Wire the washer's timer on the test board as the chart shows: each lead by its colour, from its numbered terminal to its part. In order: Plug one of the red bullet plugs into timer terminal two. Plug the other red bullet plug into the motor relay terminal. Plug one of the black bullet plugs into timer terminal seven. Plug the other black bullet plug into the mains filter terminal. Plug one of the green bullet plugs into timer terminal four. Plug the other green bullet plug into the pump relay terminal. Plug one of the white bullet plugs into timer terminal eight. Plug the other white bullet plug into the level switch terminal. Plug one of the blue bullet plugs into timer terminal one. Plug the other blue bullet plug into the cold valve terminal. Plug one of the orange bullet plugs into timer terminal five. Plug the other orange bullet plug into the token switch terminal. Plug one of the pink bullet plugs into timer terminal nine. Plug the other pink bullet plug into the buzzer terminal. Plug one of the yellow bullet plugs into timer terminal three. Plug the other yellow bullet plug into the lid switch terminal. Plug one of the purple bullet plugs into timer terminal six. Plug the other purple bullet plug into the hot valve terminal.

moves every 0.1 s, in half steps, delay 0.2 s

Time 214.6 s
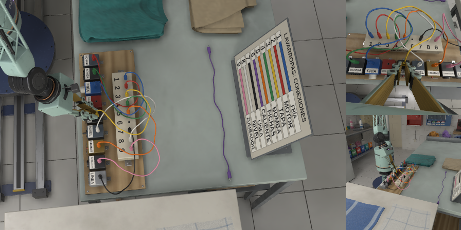C570 R442904395544590502501501400012e367734454

hold
hold
R500500500500500500500
hold
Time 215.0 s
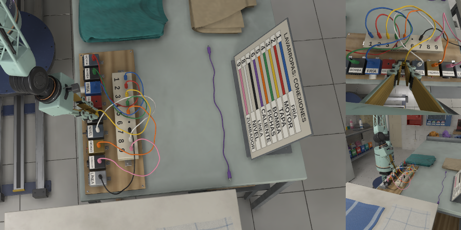C570 R442904395543590502501501400012e367734454

hold
hold
hold
hold
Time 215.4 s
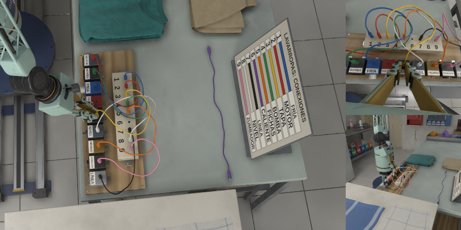C570 R442904395543590502501501400012e367734454

hold
hold
R500500500499500498510
R500500500499500498508
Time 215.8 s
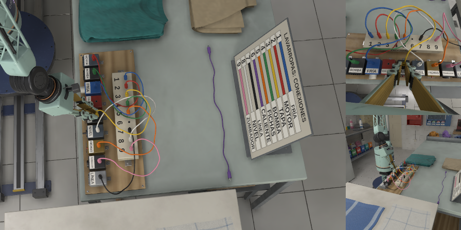C570 R442904395543590502501502400012e367734454

hold
hold
R502494499501500502500
R507468502503500503500
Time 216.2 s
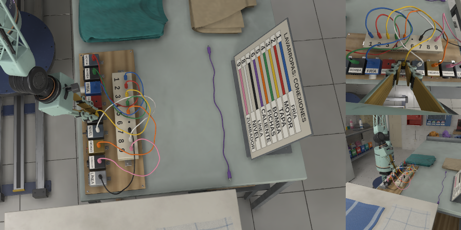C570 R442904395544590502501501400020e367734454

R511436503501498502500
R509410501494492502500
R509400497488486502500
R523408488482478504500
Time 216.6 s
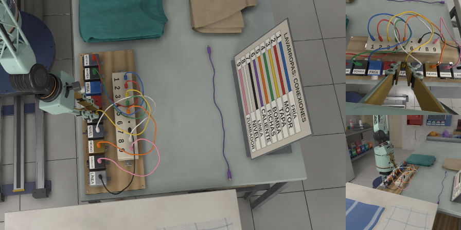C570 R443897395543590502502502400020e365731458

R542428482479472507500
R566458470480470509500
R579480465480470511500
R584496461480470511500
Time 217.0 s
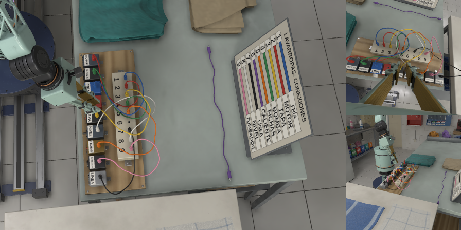C570 R450877392539592497519489402020e364724468

R585496463479470511500
R581498465479470511500
R582500466477472512500
R578500468475472513500
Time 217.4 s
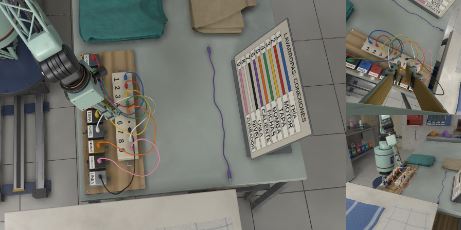C570 R466875384531595493542479411020e377731465

R579498472475474513500
R578498470475474513500
R577500470473476513500
R577500472473476513500
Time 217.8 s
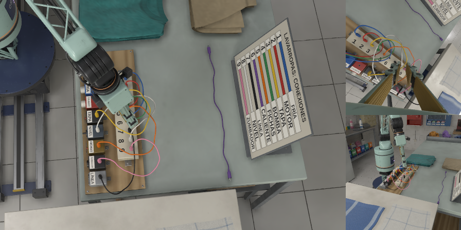C570 R480874379524596485559473424020e387737465

R578500474471476514500
R575500473471478514500
R578502474469478515500
R575502473469480515500
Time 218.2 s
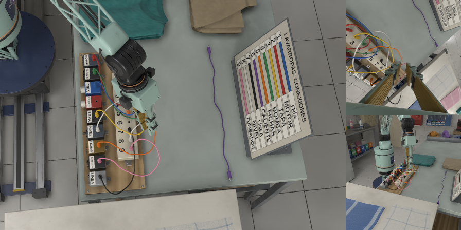C570 R498873372516594470576469443020e403747466

R578500474467480515500
R578500474467480515500
R578502476467480515500
R578504474466482513500
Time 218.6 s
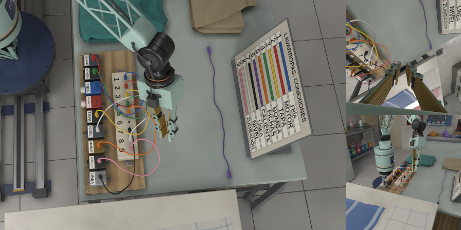C570 R514873366510589455587470461020e416758468

R580504473464482512500
R582504473464484512500
R584508474462484513500
R584518474462484513500
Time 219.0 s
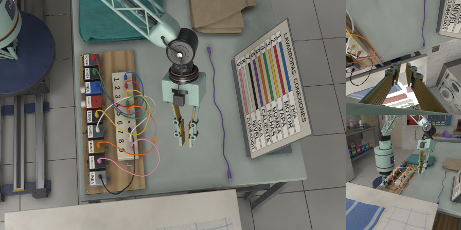C570 R530873360508578438594474479020e429770470

R584526474462484513500
R583542472462484513500
R580560473463484515500
R570580477463484515500
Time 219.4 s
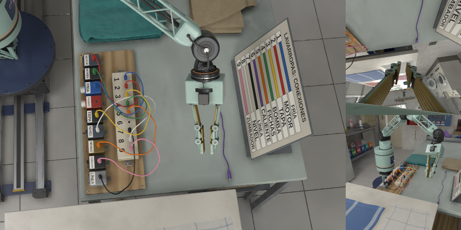C570 R545875356508565424598480493020e439784472

R563592481465486514528
R552598485466486513500
R542594486472488511500
R530580490479490507500
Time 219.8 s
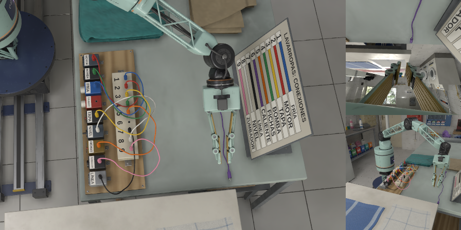C570 R560889351509548413600492506020e452809472

R525564492485492505500
R511536496
R504516499
hold
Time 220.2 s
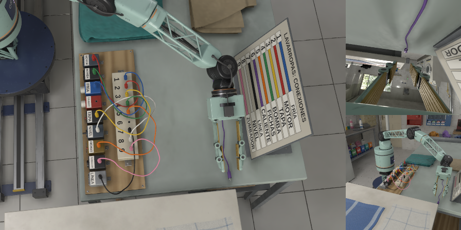C570 R568906348511535407599501512048e459832472

hold
hold
R499504498500500500472
R497516497
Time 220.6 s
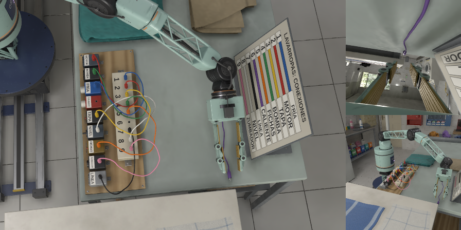C570 R568906348512534407599501513048e459831472

R497530497501502497500
R497538499
R500536500
R500530500
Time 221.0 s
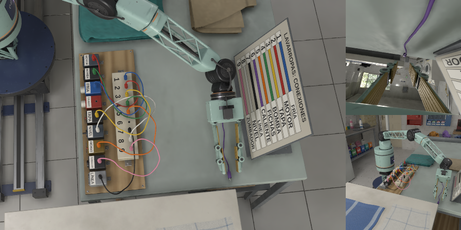C570 R567910348512534407599500512036e459833471

R500524500
R500514500
R500506500
hold
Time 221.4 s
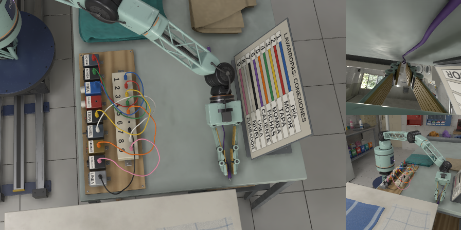C570 R567916348511534407599500512020e460838471

R500502500500500500480
hold
hold
hold
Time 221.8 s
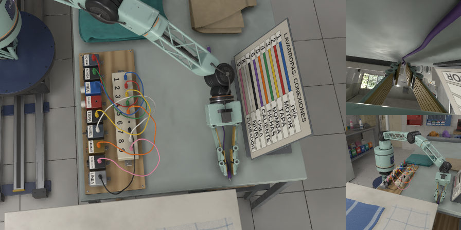C570 R567917348511534407599500512014e460839471

R500496500
R495470504502500499500
R485440507506504498500
R468416517517510494500
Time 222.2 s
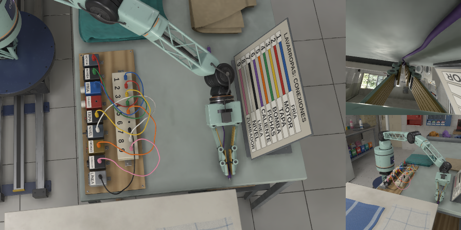C570 R567917348511534407599500512011e459837471

R453414524527514491500
R442412528532518489500
R440418528534520489500
R439426527537522490500
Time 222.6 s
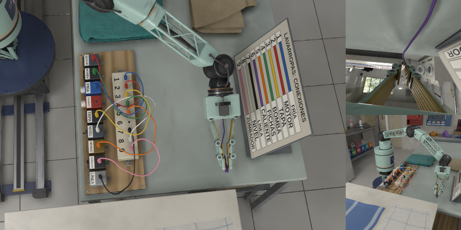C570 R560900352509542410600493507011e454812473

R437434527536520488500
R437446525536520488500
R437452525535518486500
R439462527536518488500
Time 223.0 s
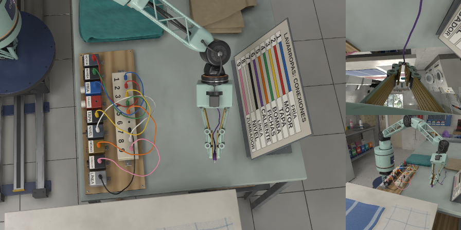C570 R548885358503561421598483491011e444791473

R435466526536518488500
R434474524538518487500
R436478523538518487500
R436482523538518487500
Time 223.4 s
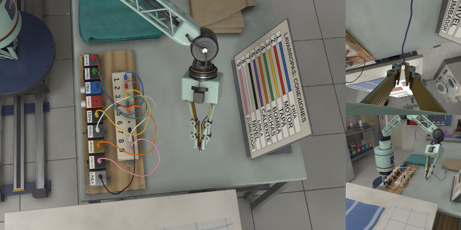C570 R536878362502575434595478477011e436778472

R436484523536518488500
R434484522535516486500
R436486522537516485500
R434488522537518485500
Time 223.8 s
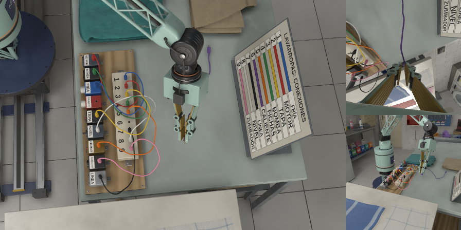C570 R521874368504589455588475459011e421763467

R434488524537518485500
R432488525535518486500
R430490523535518486500
R430492523535518486500
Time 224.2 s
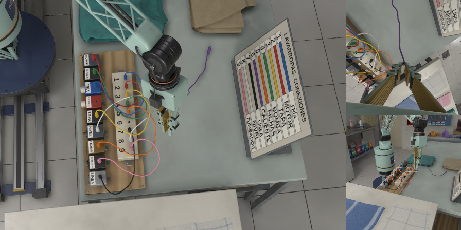C570 R508871373510596475579477443011e408754463

R428494524535518486500
R427496527534518487500
R425502527534520487500
R423510530534520489500
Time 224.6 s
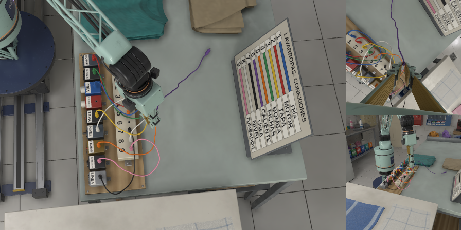C570 R493870379519598494568483429011e395746459

R423516530533520491500
R435520526530516494500
R449522519524512496500
R472516510515508499500
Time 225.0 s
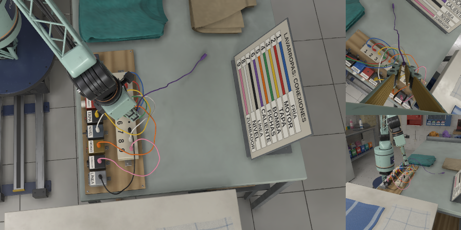C570 R477872385528595511555493417011e383741456

hold
hold
hold
hold
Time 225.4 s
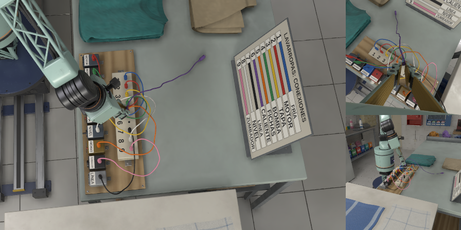C570 R472875387530594518551500414011e381741454

hold
hold
R500504500
R499526498
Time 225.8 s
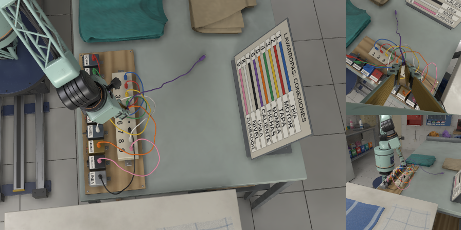C570 R472875387529594518551500414011e381741454

R498550494
R499564492
R499562490
R499560492
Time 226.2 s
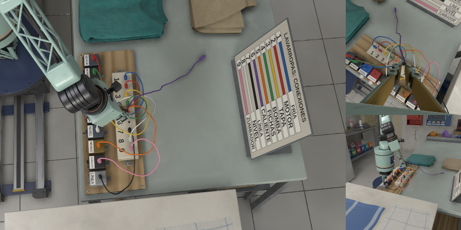C570 R472883386529594518551501414011e383745450

R500558494
R501540496
R500520500
R499522511
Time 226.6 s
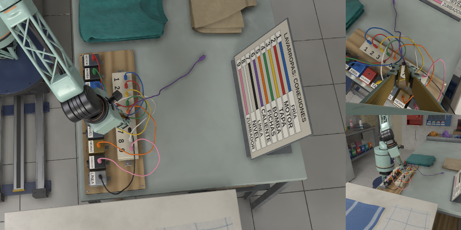C570 R472895384530594518551501414011e386750446

R503536520
R504532518
R501514508
R498506501
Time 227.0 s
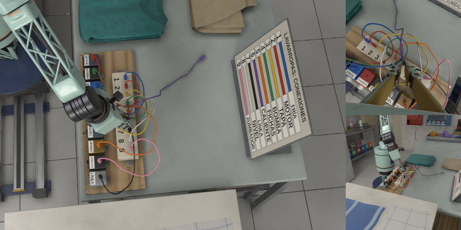C570 R473901387530594518551500414011e388751446

R499510498
R499514498
R500516500
R500520500
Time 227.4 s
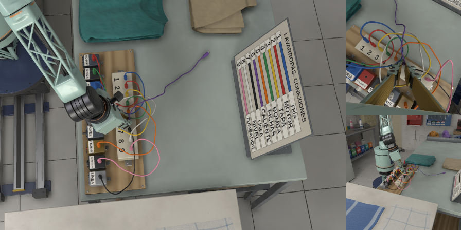C570 R472902387530594518551500414011e388752445

R500522500
R500520500
hold
R500506500
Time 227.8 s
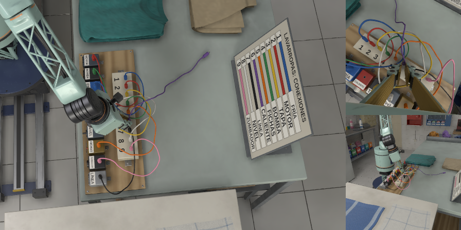C570 R472904387531593518551500414011e388752445

R501500502
R501498502
hold
hold
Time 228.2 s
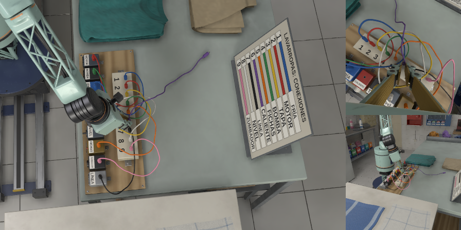C570 R472904387529594517551500414011e389752445

R500498500500498500510
R500498500500500500509
hold
hold
hold
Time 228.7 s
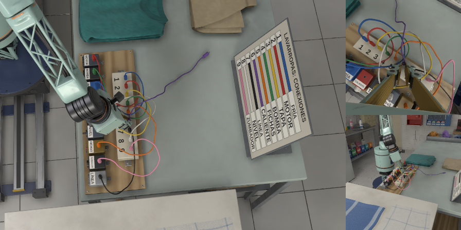C570 R472904388529594517551500414017e389752445

hold
R497484497
R493454492
R492426490501504497500
R497416491505514496500
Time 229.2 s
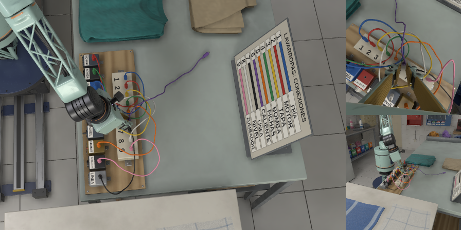C570 R472901387529594517551500414021e387750446

R503422495509524497500
R508430504513530496500
R517450520516534497500
R530470539520534497500
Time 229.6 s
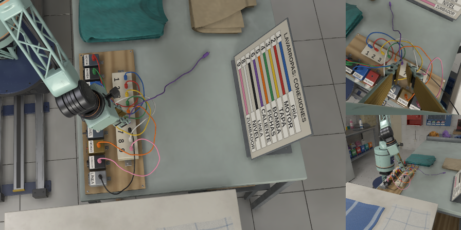C570 R472885386534593517540502408021e381743451

R540488550523530499500
R542496549525528500500
R539498548525530500500
R538500544525530500500
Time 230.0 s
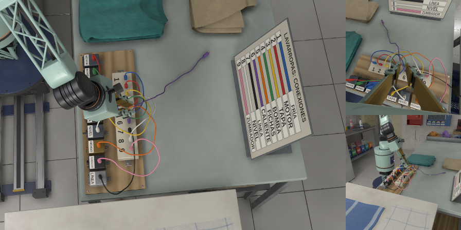C570 R478879394539590521517515403021e382741454

R536498545525528500500
R535500543526528502500
R535502543527528504500
R535500541527528504500
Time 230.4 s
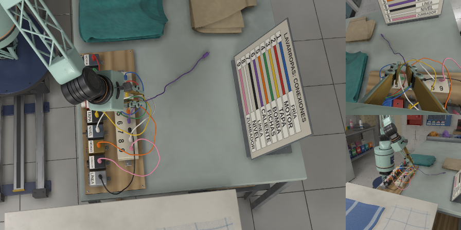C570 R486879403543586527496532405021e385742455

R534500539527528504500
R532500540527528504500
R532500540527526504500
R532498540527526504500
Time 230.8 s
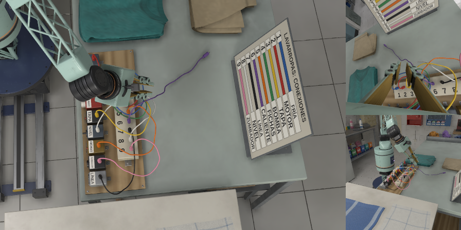C570 R493878412547582533475548416021e388744456

R534498537527526504500
R534498537527526506500
R534498537527526506500
R534498537527526506500
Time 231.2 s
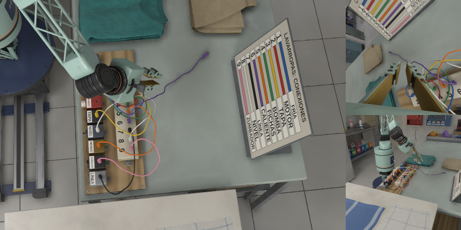C570 R500878420551577539458561433021e392745457

R533498535528526508500
R532498534528524508500
R533498535528524508500
R533498535528524508500
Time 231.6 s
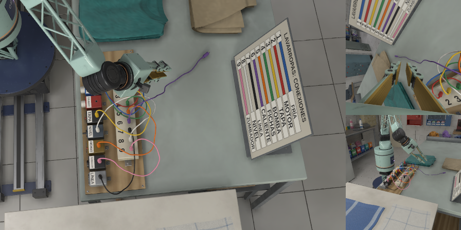C570 R508878427554572543443569456021e395747458

R535498537528524509500
R535496535528524509500
R535498535530524509500
R535498535530522509500
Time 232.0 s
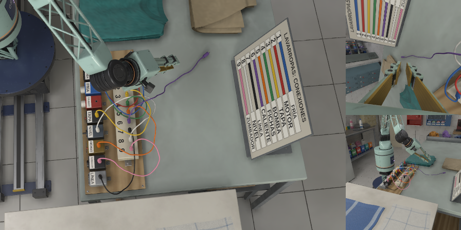C570 R515877435557567547432571481021e399749459

R535500535530522509500
R535502535528522509500
R534506533528520509500
R536510532529520511500
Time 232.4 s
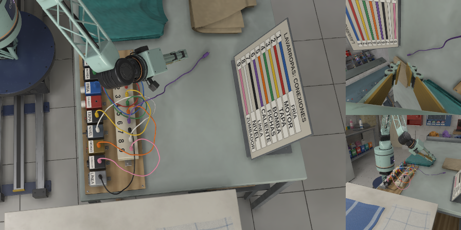C570 R521877441560562551426568504021e402751459

R536514532532520513500
R534518533532520513500
R533524529530520513500
R530526528530518513500
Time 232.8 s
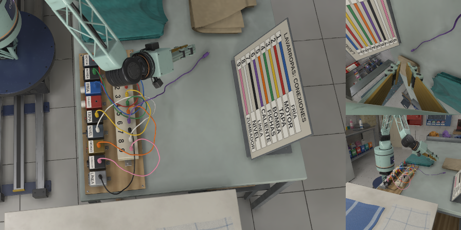C570 R530880449562556555423555532021e409756460

R530532526530518513500
R528538522530518513500
R524542521530518513500
R523548520528518516500
